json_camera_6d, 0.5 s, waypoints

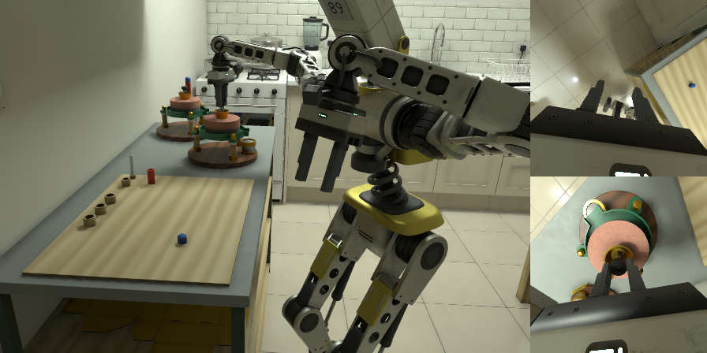R -162 -274 1656, -2 93 37, -45 32 -83, 27. L 83 5 754, -26 95 17, -63 -30 71, 50. Base. Camera 575, 2 -93 -37
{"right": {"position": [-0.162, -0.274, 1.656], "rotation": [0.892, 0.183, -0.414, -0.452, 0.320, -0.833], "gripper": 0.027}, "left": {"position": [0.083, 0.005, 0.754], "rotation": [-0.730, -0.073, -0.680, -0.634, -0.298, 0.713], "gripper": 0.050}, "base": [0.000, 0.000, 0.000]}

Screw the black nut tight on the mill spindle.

{"right": {"position": [-0.162, -0.274, 1.656], "rotation": [0.655, 0.289, -0.698, -0.756, 0.228, -0.614], "gripper": 0.000}, "left": {"position": [0.083, 0.005, 0.754], "rotation": [-0.730, -0.074, -0.680, -0.634, -0.298, 0.713], "gripper": 0.050}, "base": [0.000, 0.000, 0.000]}
